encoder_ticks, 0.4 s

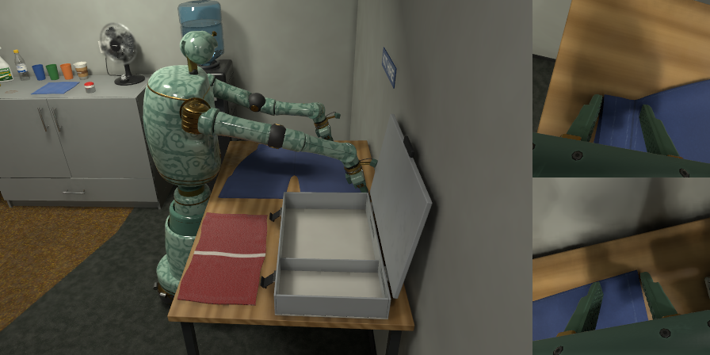R joints 89 22 -116 26 -89 52 -173, 728 -370 17, 41 -9 -91, -23 -97 -1, 50. L joints 70 -8 -28 29 39 -74 28, 718 77 17, 41 -10 -91, -24 -97 0, 50. Torso joints 290. Base. Camera 145 -1771 997, 11 85 -52, 99 -15 -5
3058,2298,733,2346,1033,2636,76,50,2850,1960,1730,2373,2488,1201,2364,50,290,0,0,2048

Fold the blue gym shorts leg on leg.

3061,2311,720,2384,1011,2605,132,50,2856,1955,1727,2351,2484,1215,2358,50,289,0,0,2048
